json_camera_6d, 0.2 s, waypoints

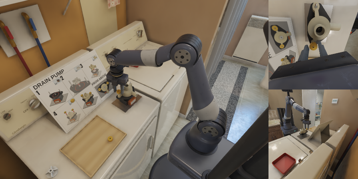R -91 7 919, 0 72 69, 95 23 -23, 34. Camera 757, 0 -73 -69
{"arm": {"position": [-0.091, 0.007, 0.919], "rotation": [0.325, -0.656, 0.681, 0.946, 0.228, -0.232], "gripper": 0.034}}

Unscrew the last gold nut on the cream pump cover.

{"arm": {"position": [-0.090, 0.008, 0.919], "rotation": [0.942, -0.229, 0.245, 0.335, 0.653, -0.679], "gripper": 0.034}}
